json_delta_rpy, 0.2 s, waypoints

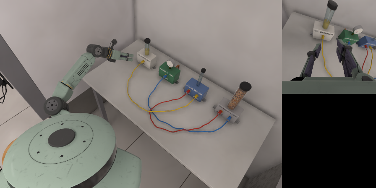R 871 164 183, 65 -49 -58, -36 -87 33, 48. Base. Camera 40 -238 1026, 56 21 -80, 35 -94 0

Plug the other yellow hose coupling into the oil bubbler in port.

{"done": true}
